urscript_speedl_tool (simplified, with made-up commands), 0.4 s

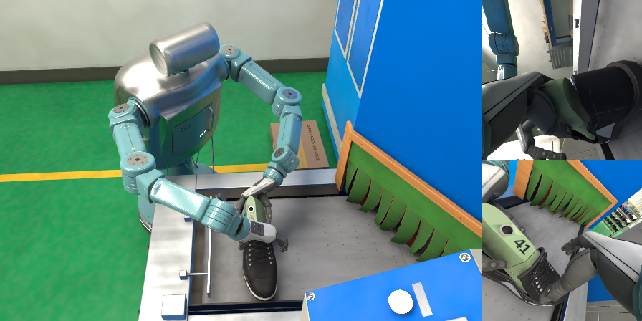R 30 985 601, 0 100 9, 100 0 1, 96, tips 15 -10 124, 21 104 125, 4 104 125. L 11 1016 701, 1 54 -84, 97 19 14, 58, tips 2 -7 122, 24 -78 125, 6 -81 125. Camera 1135, -2 73 69, 100 3 0

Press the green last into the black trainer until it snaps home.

right: speedl(in_tool([0.000, 0.000, 0.000, 0.00, 0.00, 0.00]), a=5)
right: rq_move(0)
right: set_thumb([0.000, 0.000, 0.000])
right: set_index([0.000, 0.000, 0.000])
right: set_middle([0.000, 0.000, 0.000])
left: speedl(in_tool([0.002, 0.011, -0.007, -0.05, -0.02, 0.46]), a=5)
left: rq_move(55)
left: set_thumb([0.021, 0.024, 0.002])
left: set_index([-0.003, -0.036, -0.001])
left: set_middle([-0.002, -0.032, -0.001])
